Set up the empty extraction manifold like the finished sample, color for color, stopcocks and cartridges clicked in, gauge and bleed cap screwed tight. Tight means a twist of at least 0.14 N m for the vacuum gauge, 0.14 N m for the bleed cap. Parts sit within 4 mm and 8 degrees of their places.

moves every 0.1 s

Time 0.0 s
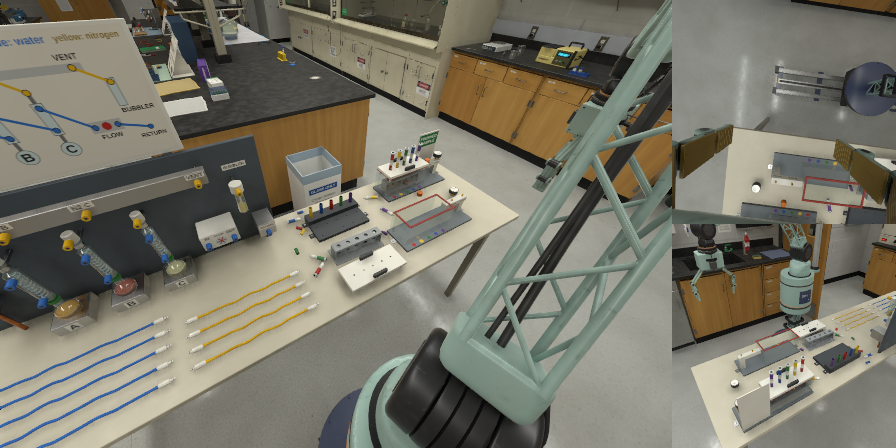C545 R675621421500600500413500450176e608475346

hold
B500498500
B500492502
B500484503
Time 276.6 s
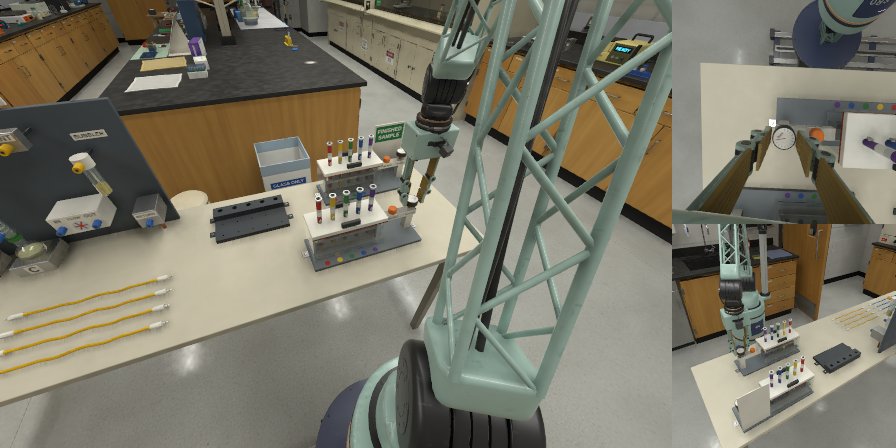C545 R562632415500600500405500467048e550455342

R500500500500460500500
R500500500500461500500
R500500500500461500500
R500500500500460500500
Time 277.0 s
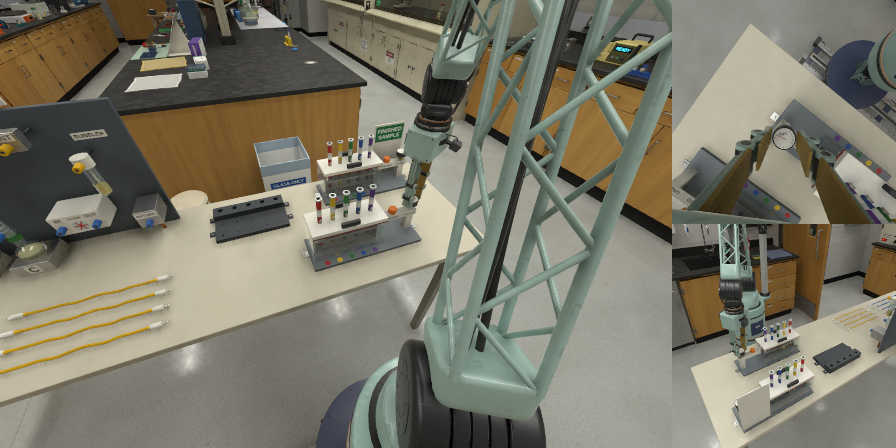C545 R562632415500600500442500419048e550455342

R500500500500460500500
R500500500500460500500
R500500500500460500500
R500500500500461500500
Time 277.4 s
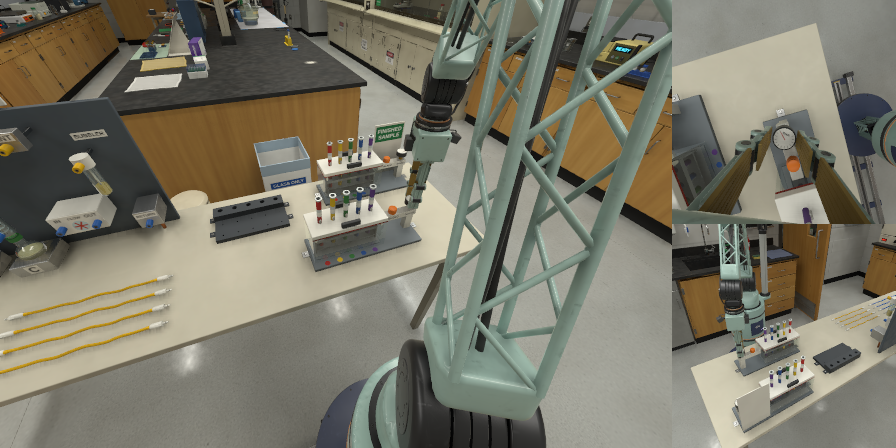C545 R562632415500600500500500400048e550455342

R500500500500461500500
R500500500500460500500
R500500500500460500500
R500500500500460500500
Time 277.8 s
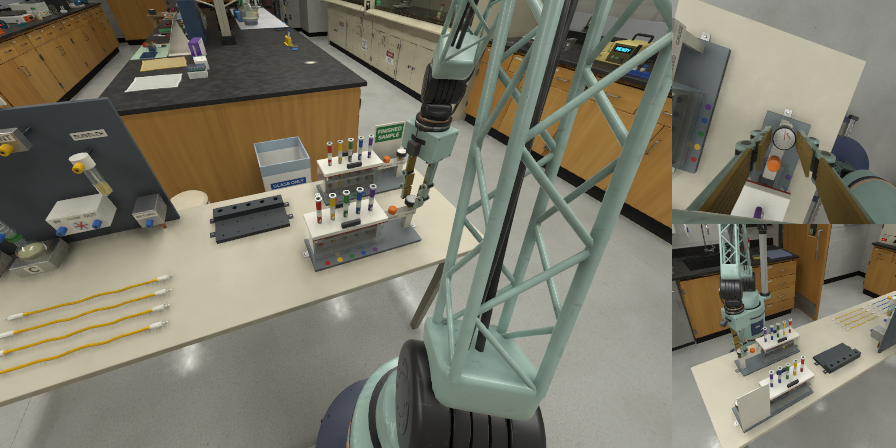C545 R562632415500600500558500418048e550455342

R500500500500461500500
R500500500500463500500
R500500500500472500500
R500500500500487500500
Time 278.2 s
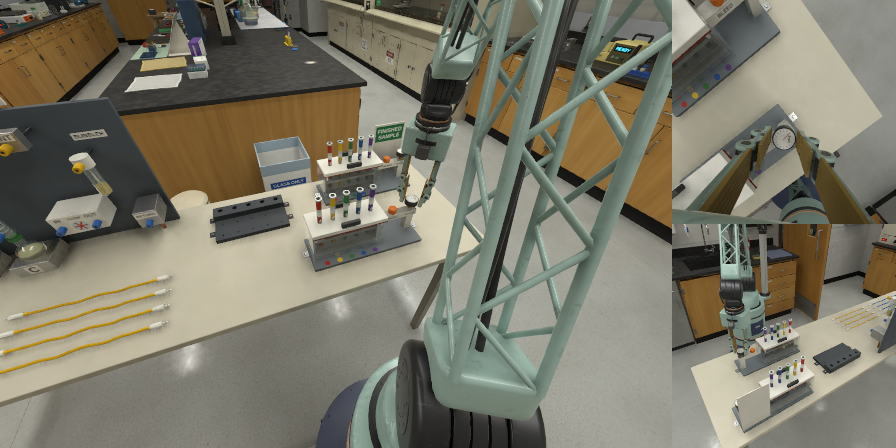C545 R562632415500600500591500459048e550455342

hold
hold
R500500500500501501488
hold
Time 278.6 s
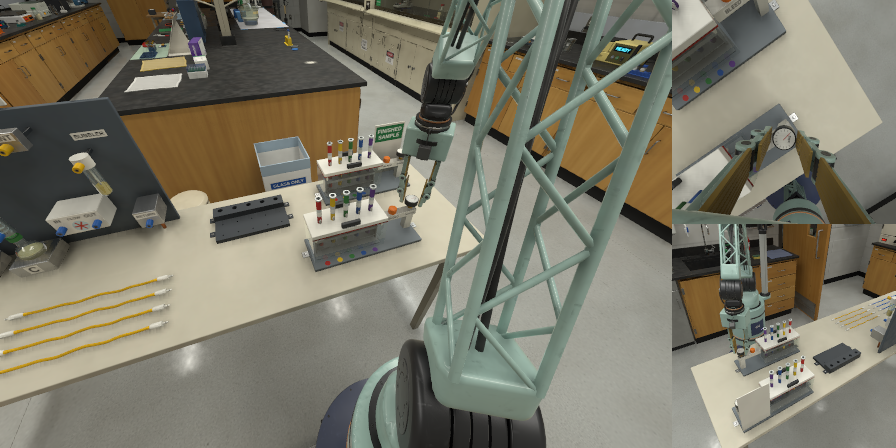C545 R562632415500600500592500462048e550455342

R501500500500500500500
hold
R500500500
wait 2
R500500500500500500490
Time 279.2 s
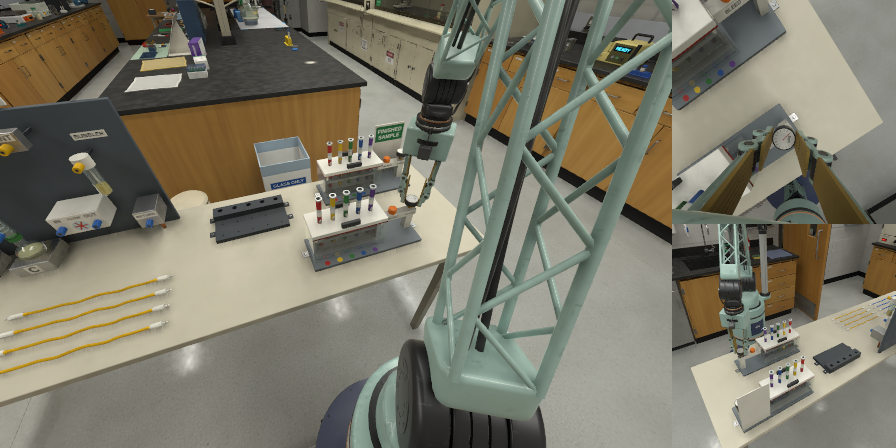C545 R562632415500600500592500461042e551455342

hold
hold
hold
hold
R500500500500517500500
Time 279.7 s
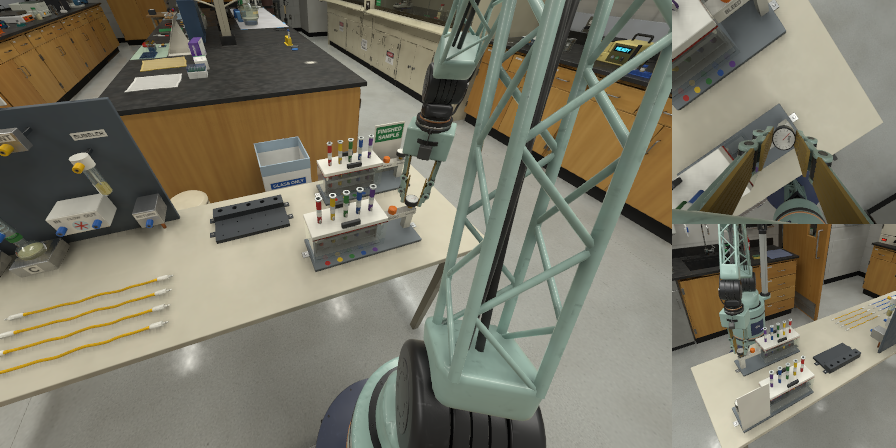C545 R562632415500600500592500461042e551455342

R500500500500533500500
R500500500500539500500
R500500500500540500500
R500500500500540500500
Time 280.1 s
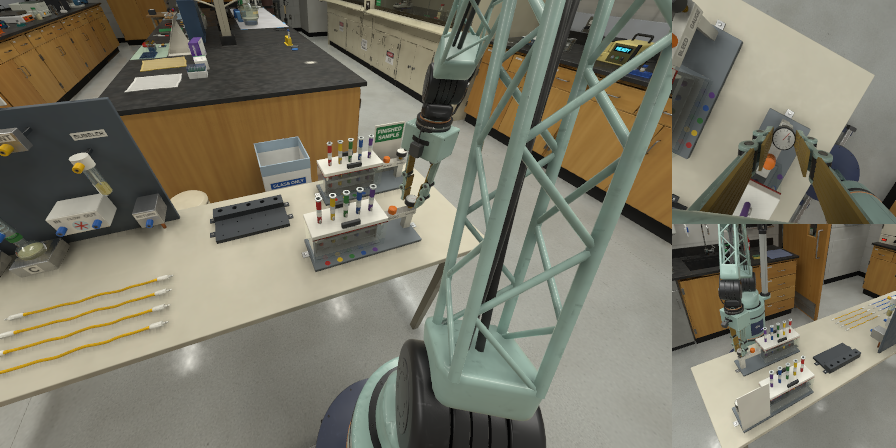C545 R562632415500600500558500418042e551455342

R500500500500540500500
R500500500500540500500
R500500500500540500500
R500500500500540500500
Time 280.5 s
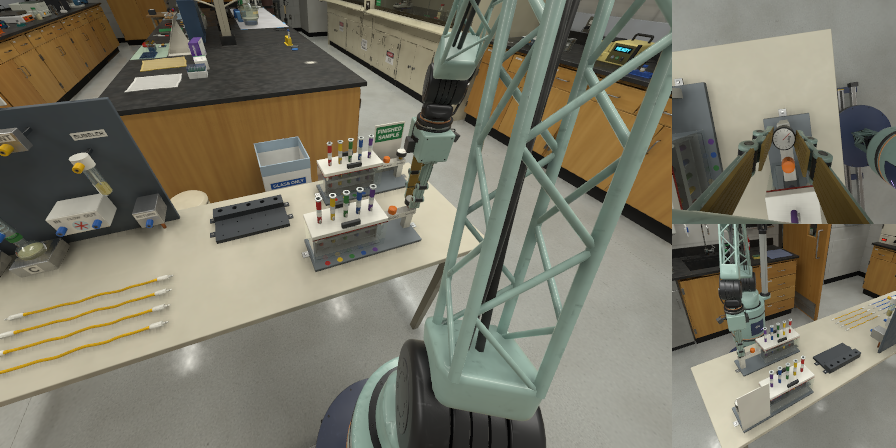C545 R562632415500600500499500400042e551455342

R500500500500539500500
R500500500500540500500
R500500500500540500500
R500500501500540500500
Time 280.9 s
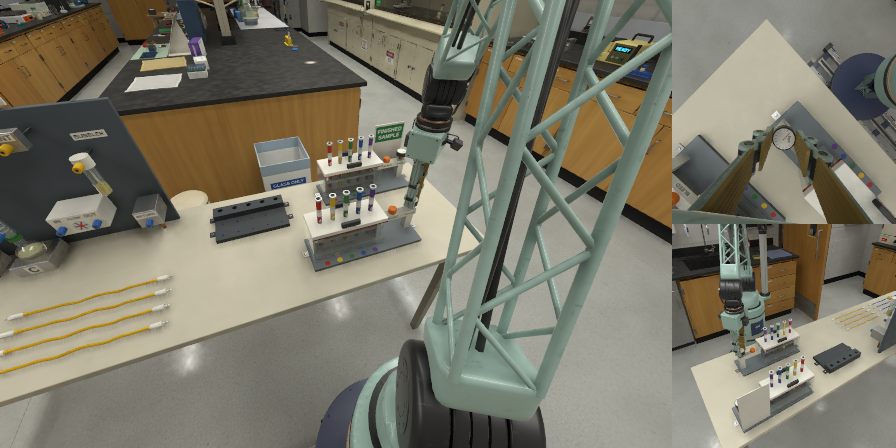C545 R562632415500600500442500419042e550455342

R500500501500540500500
R500500501500540500500
R500500501500540500500
R500500501500540500500
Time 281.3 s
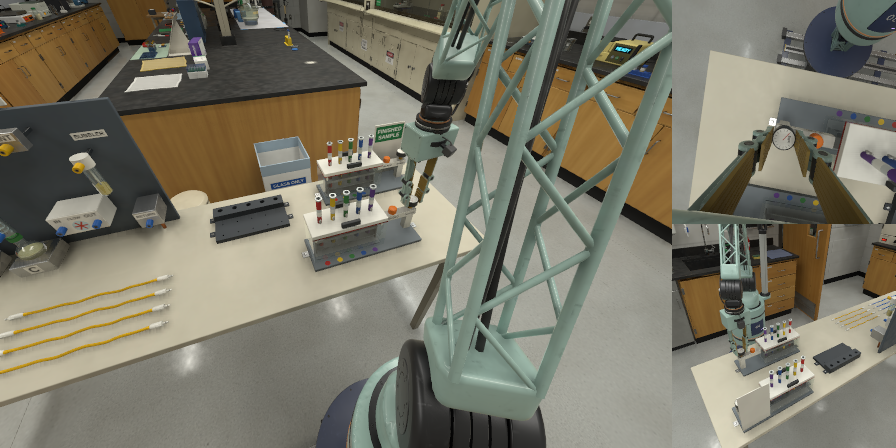C545 R562632415500600500405500467042e550455342

R500500501500540500500
R500500501500540500500
R500500501500540500500
R500500501500540500500
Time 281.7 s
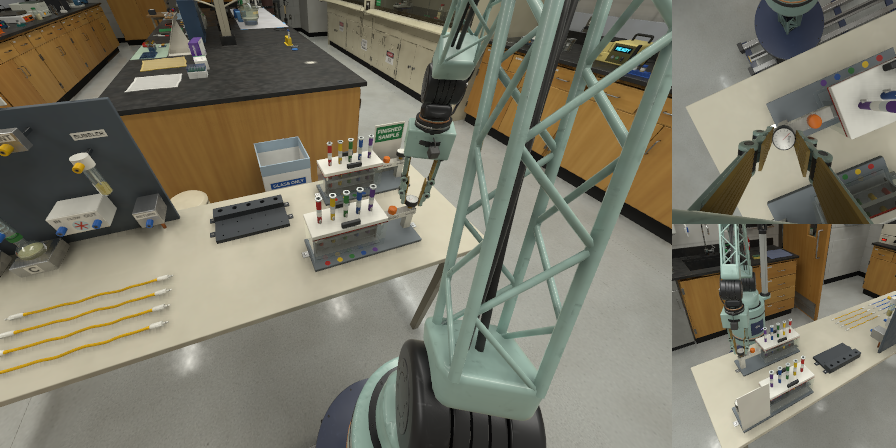C545 R562632415500600500404500528042e550455342

R500500501501540500500
R500500501501540500500
R501500501500540500500
R501500501500540500500
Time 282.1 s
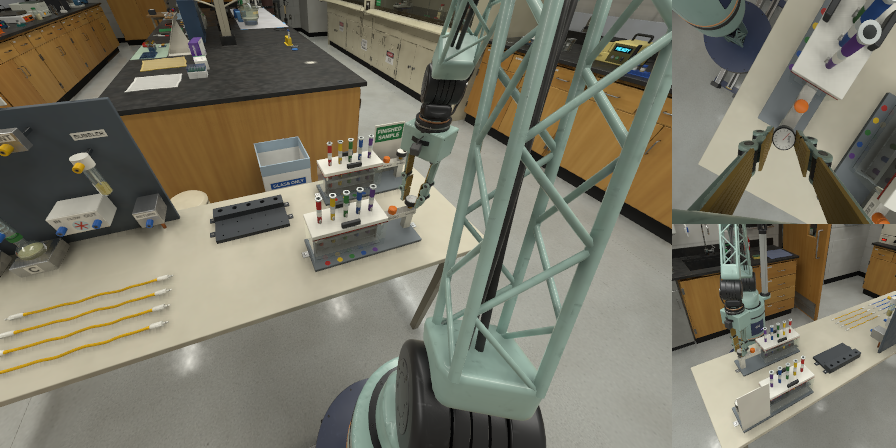C545 R562632415500600500438500579042e550455342

R500500500500540500500
R500500500501540500500
R501500500501540500500
R501500500500540500500
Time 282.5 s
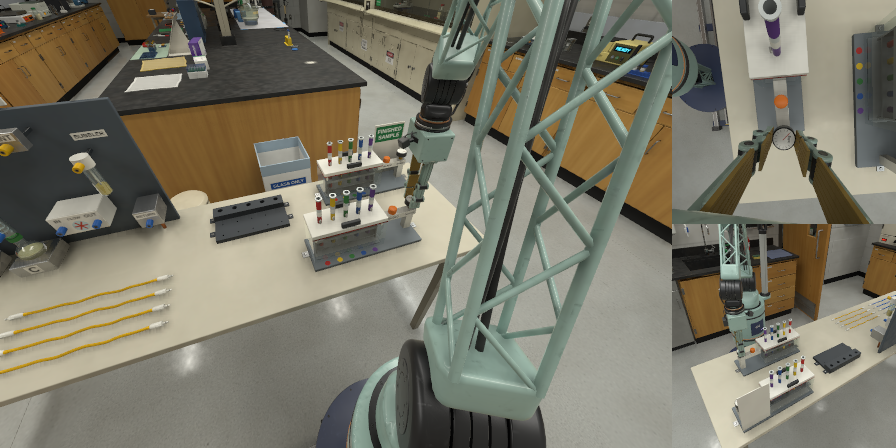C545 R562632415500600500495500600042e551455342

R501500500500540500500
R500500500500540500500
R500500500500540500500
R500500500500540500500
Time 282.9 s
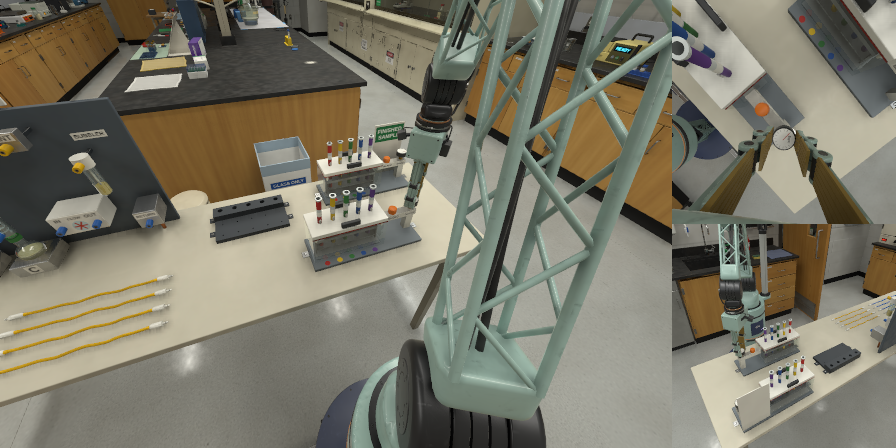C545 R562632415500600500554500584042e551455342

R501500500500540500500
R501500500500540500500
R500500500500539500500
R500500500500538500500
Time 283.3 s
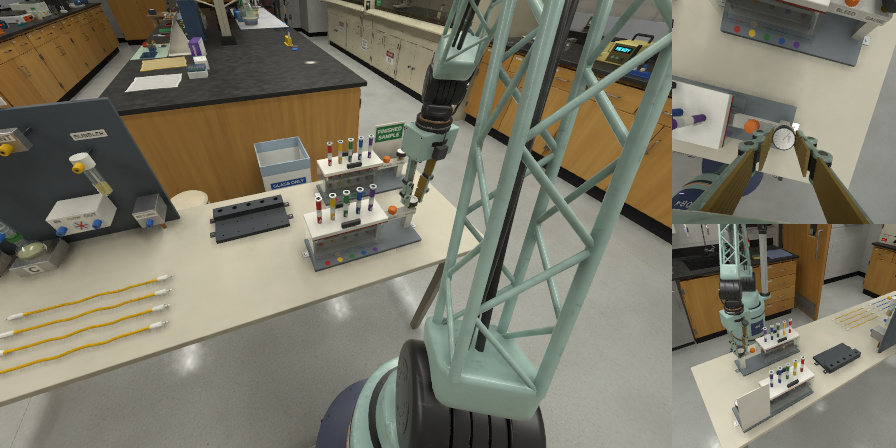C545 R562632415500600500593500537042e551455342

R500500500500532500500
R500500500500518500500
hold
hold
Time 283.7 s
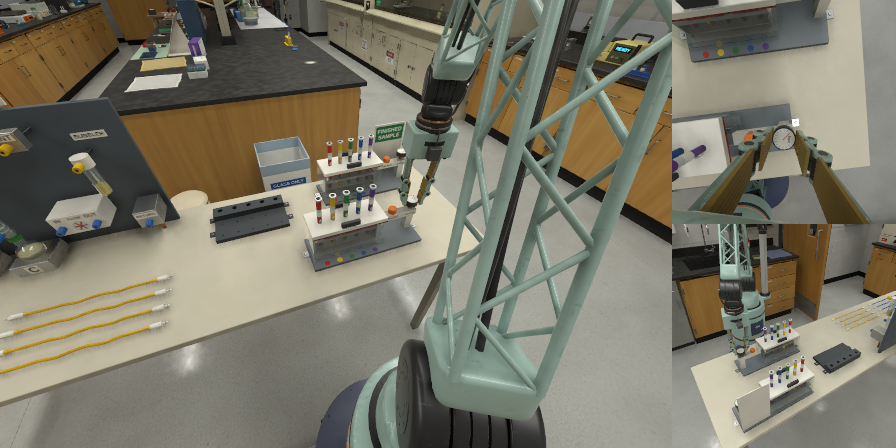C545 R562632415500600500600500508042e551455342

R500500500500500500510
R500500500500500500506
hold
hold
hold
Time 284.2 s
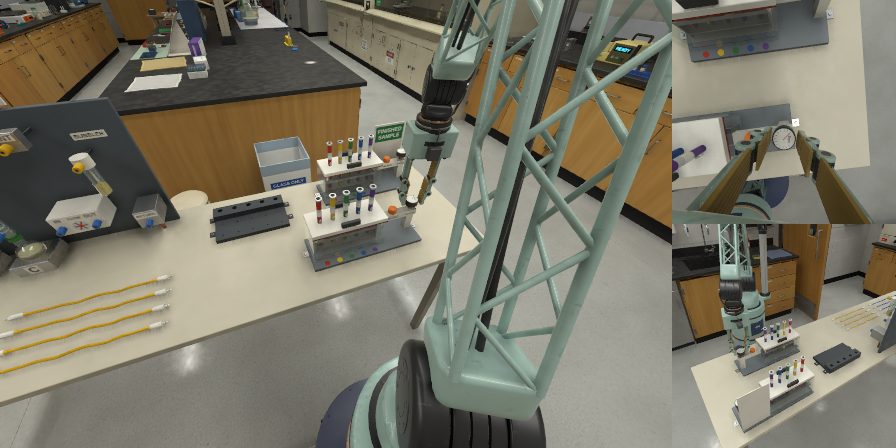C545 R562632415500600500600500508048e551455342

hold
R500500500500499500500
R500500500500488500500
R500500500500472500500
R500500500500463500500
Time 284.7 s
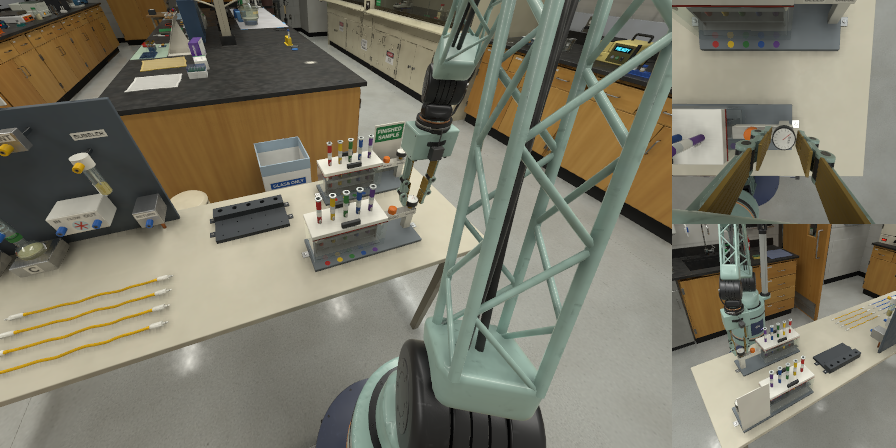C545 R562632415500600500596500528048e551455342

R500500500500460500500
R500500500500460500500
R500500500500460500500
R500500500500460500500
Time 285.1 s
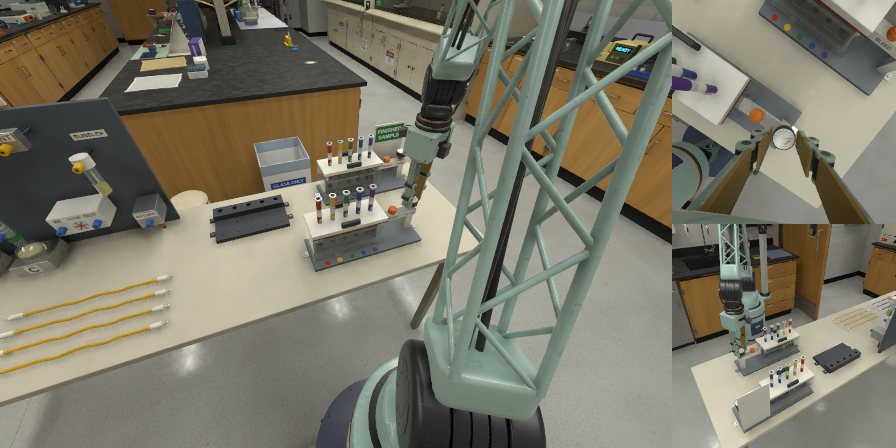C545 R562632415500600500562500578048e551455342

R500500500500460500500
R500500500500460500500
R500500500500460500500
R500500500500460500500
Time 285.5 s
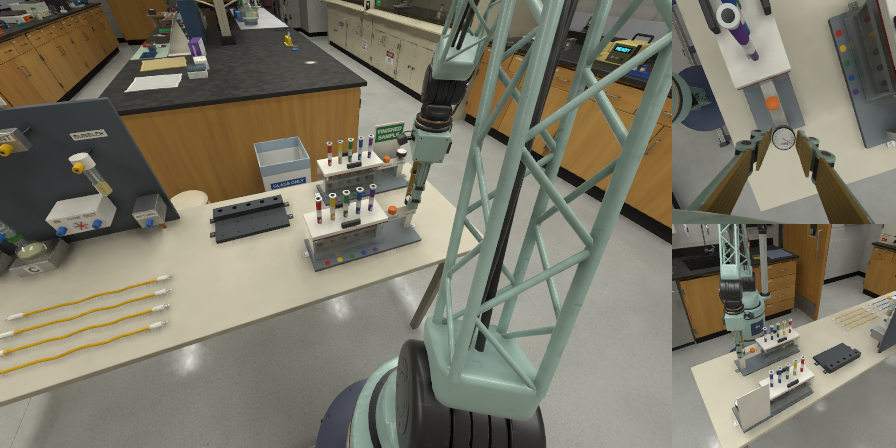C545 R562632415500600500505500600048e550455342

R500500500500460500500
R500500500500460500500
R500500500500460500500
R500500500500460500500
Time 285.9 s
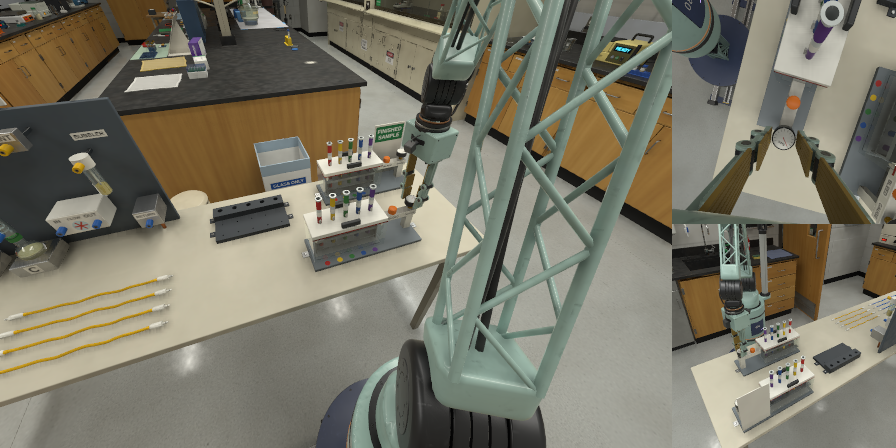C545 R562632415500600500446500584048e550455342

R500500500500461500500
R500500500500460500500
R501500500500460500500
R501500500500460500500
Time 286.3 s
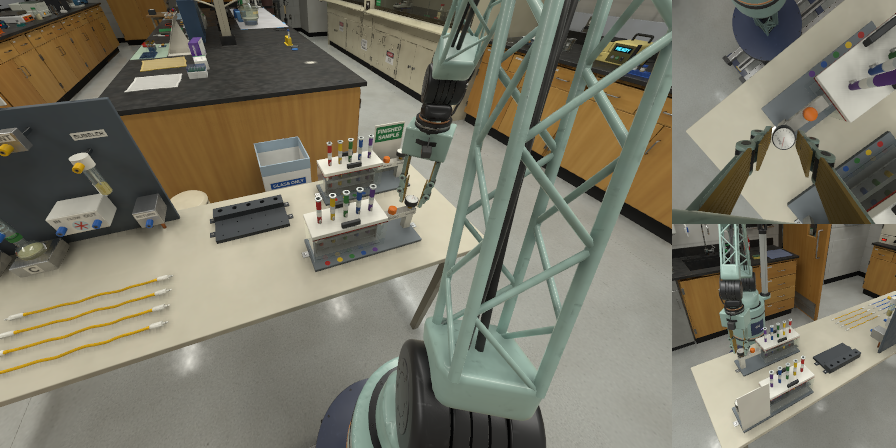C545 R562632415500600500407500537048e551455342

R500500500500460500500
R499500500500461500500
R500500500500461500500
R500500500500460500500
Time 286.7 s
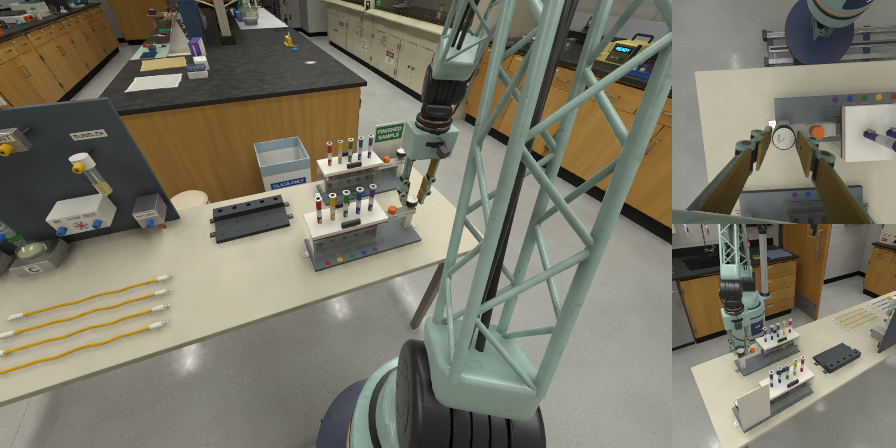C545 R562632415500600500401500485048e551455342

R500500500500460500500
R500500500500460500500
R500500500500460500500
R500500500500460500500
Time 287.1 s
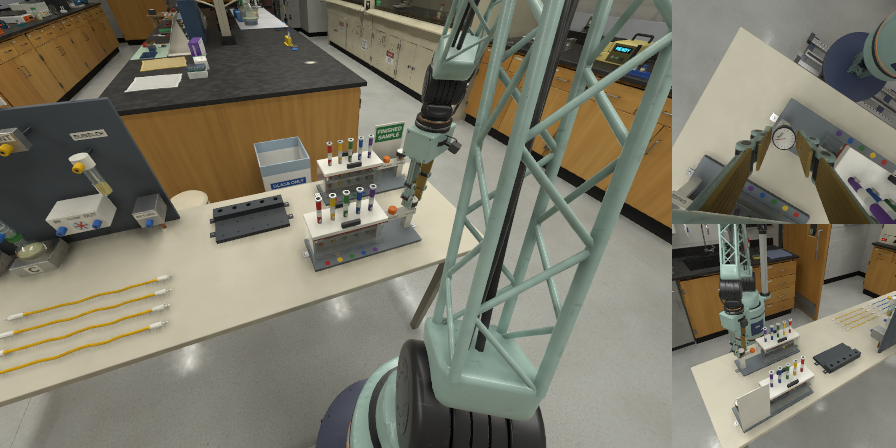C545 R562632415500600500434500425048e551455342

R500500500500461500500
R500500500500461500500
R500500500500460500500
R500500500500460500500
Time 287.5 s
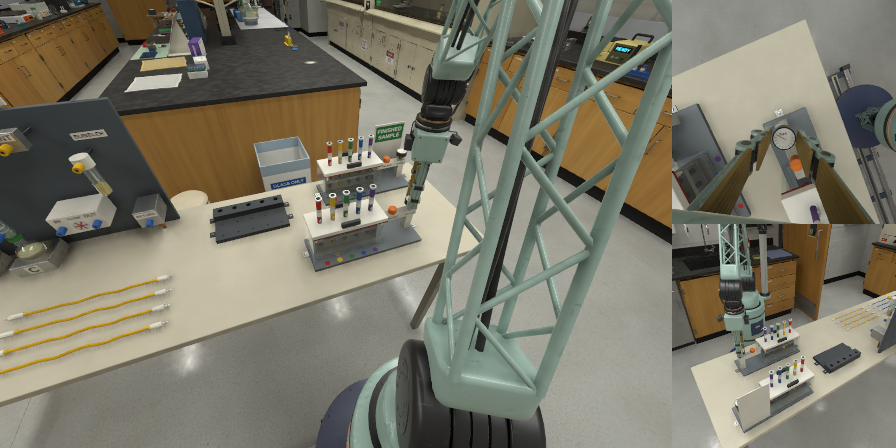C545 R562632415500600500490500401048e551455342

R500500500500460500500
R500500500500460500500
R500500500500460500500
R500500500500461500500
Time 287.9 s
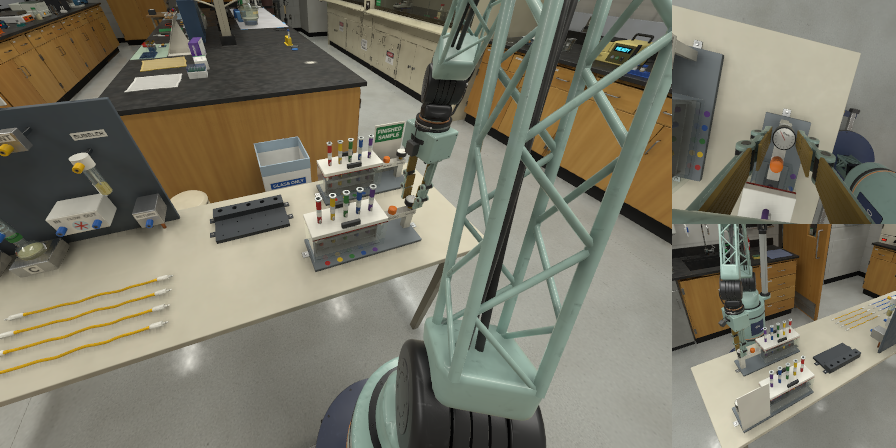C545 R562632415500600500550500413048e550456342

R500500500500461500500
R500500500500462500500
R500500500500464500500
R500500500500478500500
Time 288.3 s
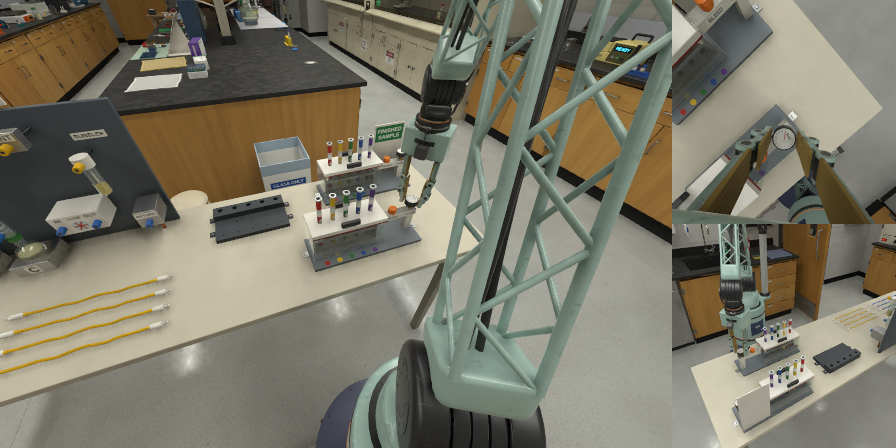C545 R562632415500600500589500455048e550455342

R500500500500493500500
hold
R500500500500500500488
hold
hold
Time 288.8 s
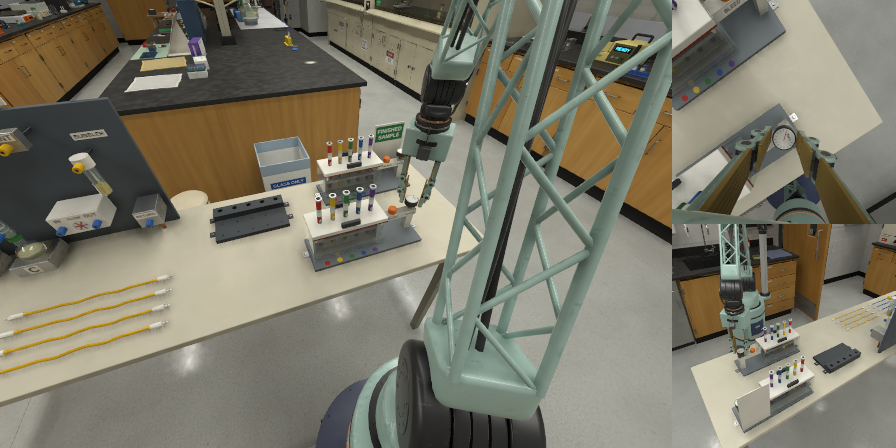C545 R562632415500600500592500461048e550455342

hold
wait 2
R500500500500500500492
hold
hold
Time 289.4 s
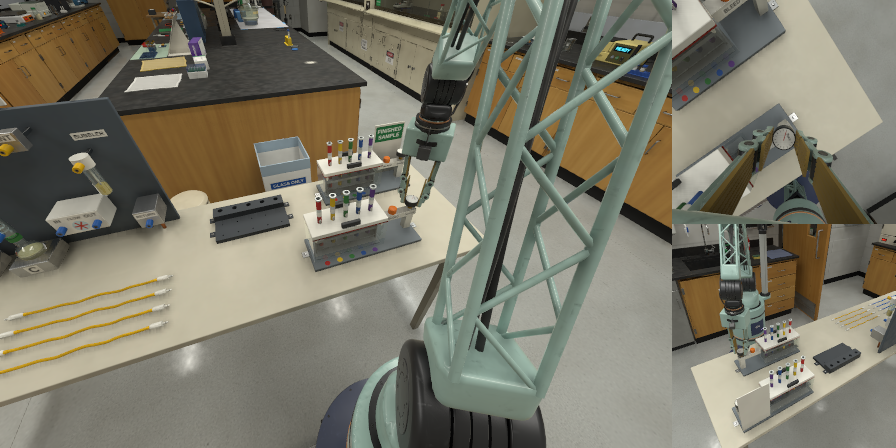C545 R562632415500600500592500461042e550455342

R500500500500517500500
R500500500500534500500
R500500500500539500500
R500500500500539500500
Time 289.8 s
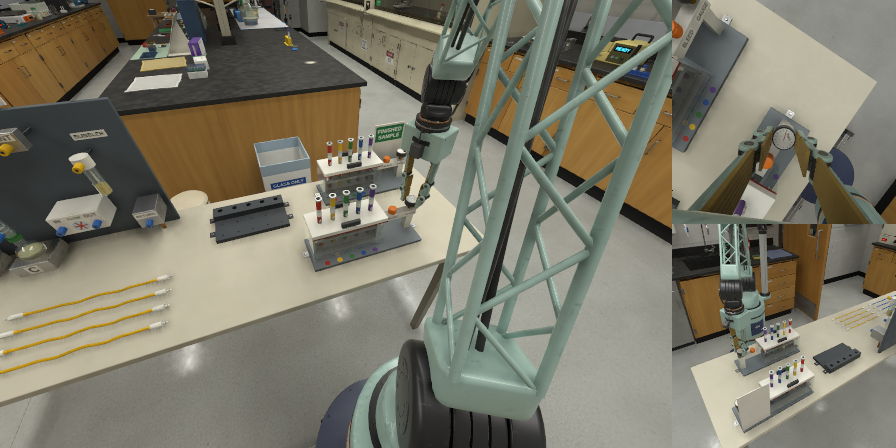C545 R562632415500600500564500423042e550455342

R500500500500540500500
R500500500500540500500
R500500500500540500500
R500500500500540500500
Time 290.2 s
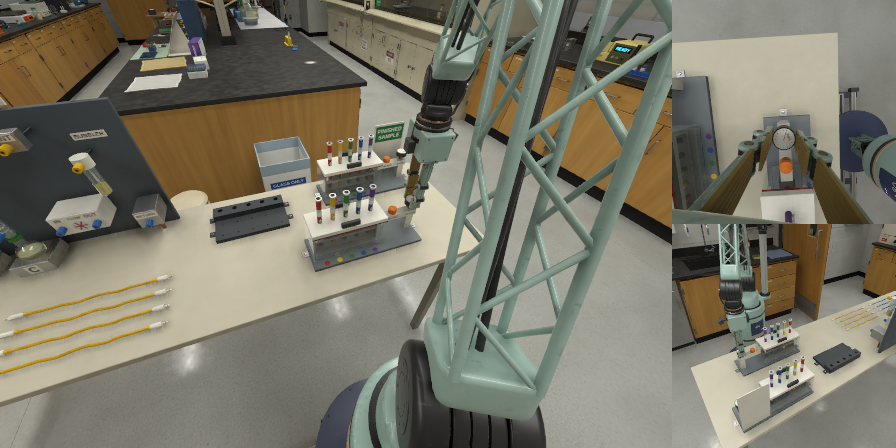C545 R562632415500600500507500400042e551456342

R500500500500540500500
R500500500500540500500
R500500500500540500500
R500500500500540500500
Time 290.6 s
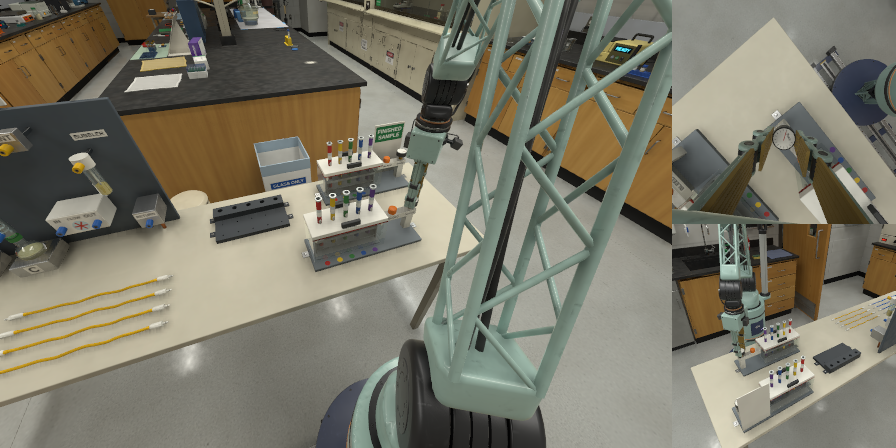C545 R562632415500600500447500415042e551455342

R500500500500539500500
R500500500500539500500
R500500500500540500500
R500500500500540500500
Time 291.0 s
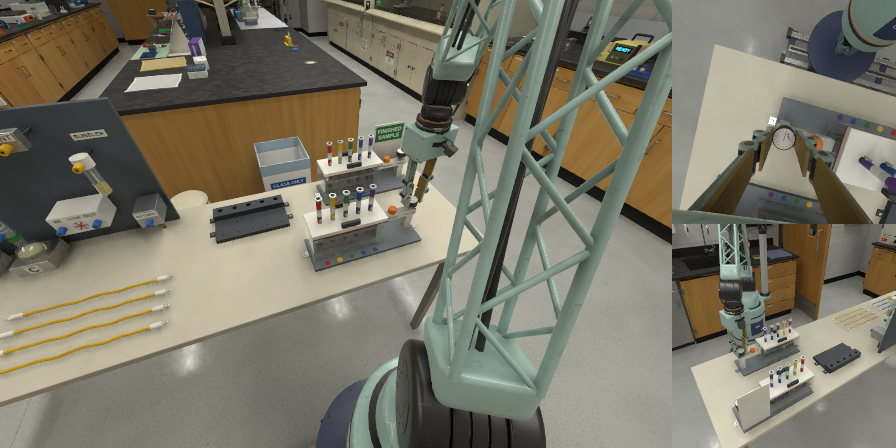C545 R562632415500600500408500461042e551455342

R500500500500540500500
R500500500500540500500
R500500500500540500500
R500500500500539500500
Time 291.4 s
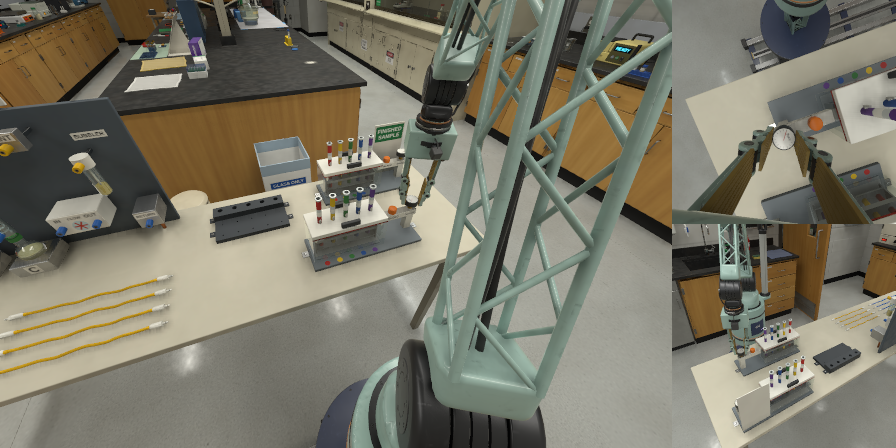C545 R562632415500600500402500521042e551455342

R500500500500539500500
R500500500500540500500
R500500500500540500500
R500500500500540500500
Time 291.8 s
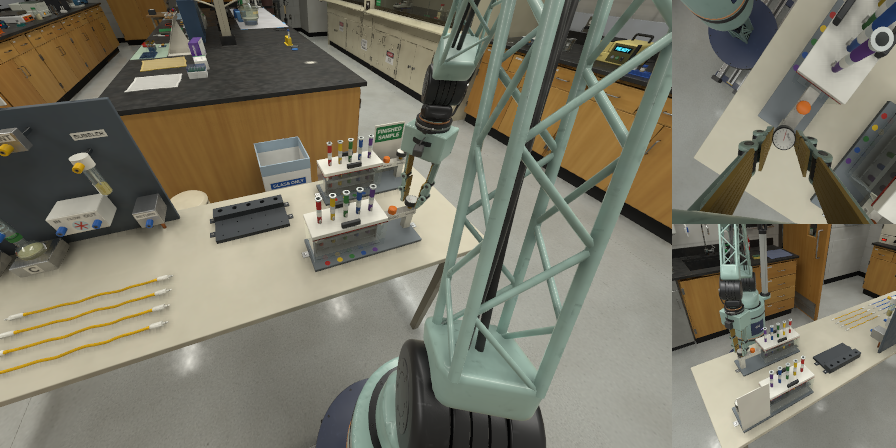C545 R562633415500600500432500573042e551455342

R500500500500540500500
R500500500500540500500
R500500500500540500500
R500500500500540500500
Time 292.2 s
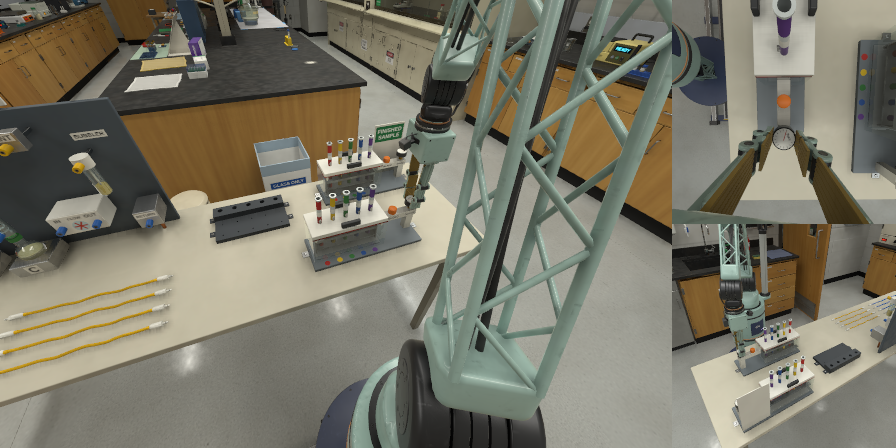C545 R562633415500600500480500598042e550455342

R500500500500540500500
R500500500500540500500
R500500500500539500500
R500500500500540500500
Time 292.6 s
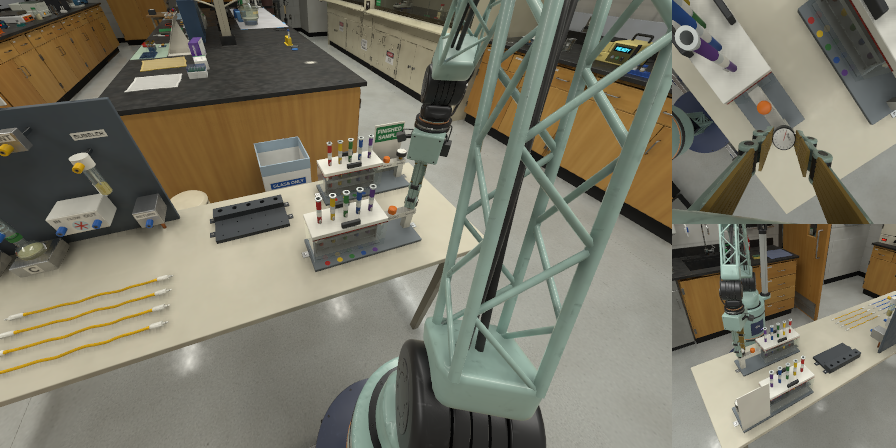C545 R562633415500600500547500588042e550455342

R500500500500540500500
R500501500500540500500
R500501500500540500500
R500501500500539500500
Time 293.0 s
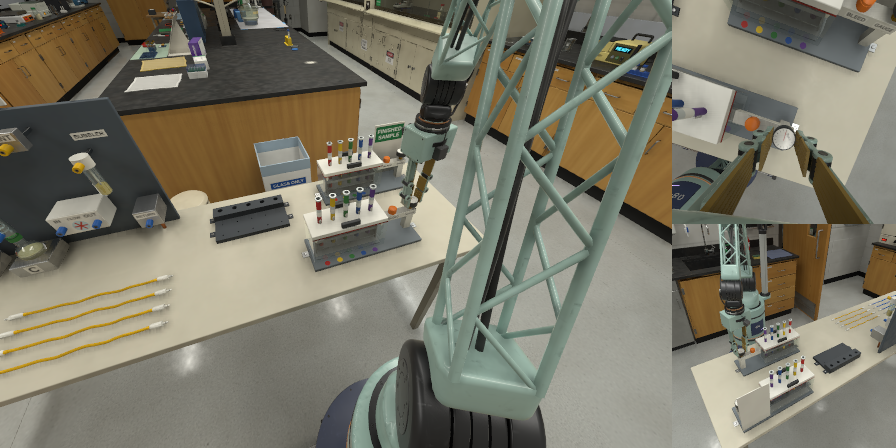C545 R562633415500600500589500545042e550456342

R500501500500538500500
R500501500500532500500
R500501500500518500500
hold
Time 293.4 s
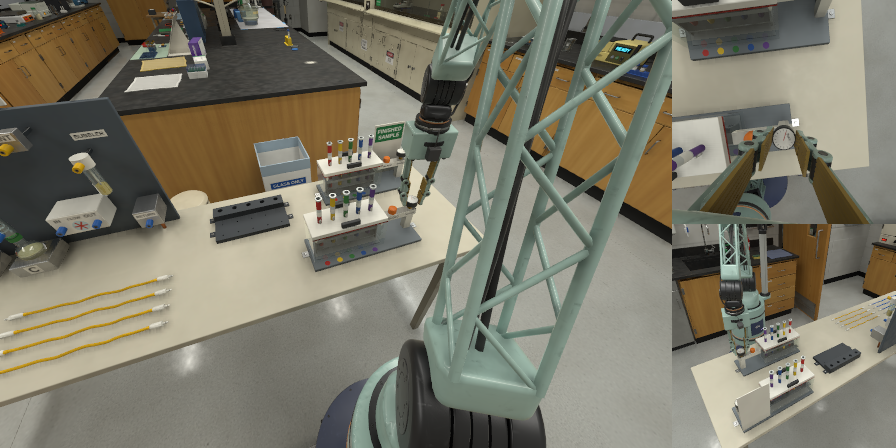C545 R562633415500600500600500508042e550456343

hold
R500500500500499500510
R500500500500499500506
hold
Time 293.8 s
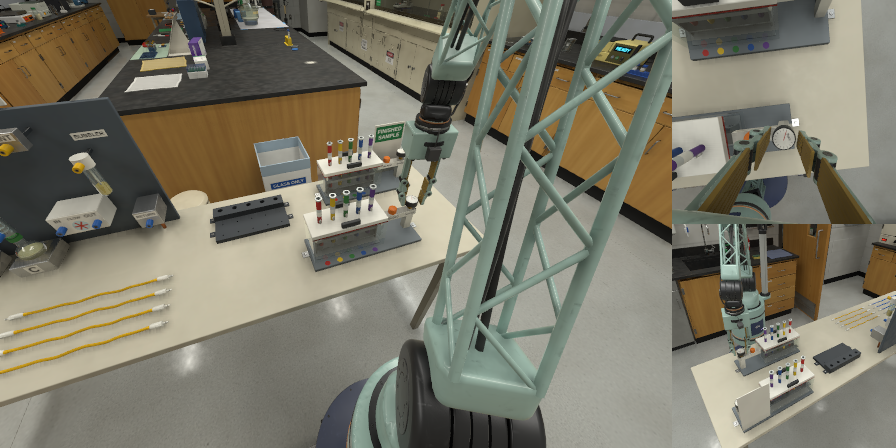C545 R562633415500600500600500509052e550456343

hold
hold
R500500500500489500500
R500500500500474500500
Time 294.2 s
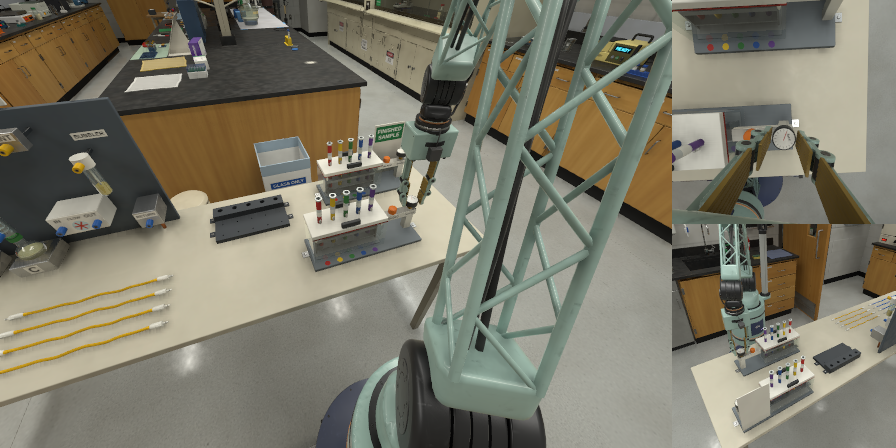C545 R562633415500600500598500521048e550456343

R500500500500464500500
R500500500500460500500
R500500500500460500500
R500500500500460500500
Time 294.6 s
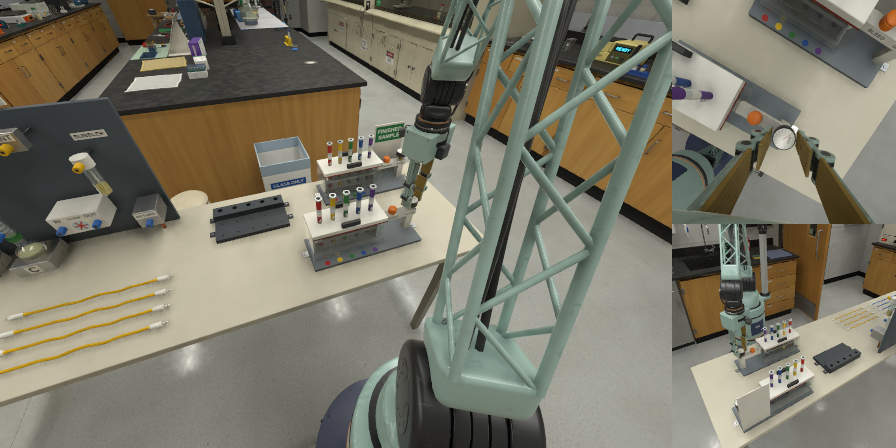C545 R562633415500600500569500573048e550456342

R500500500500459500500
R500500500500460500500
R500500500500460500500
R500500500500459500500
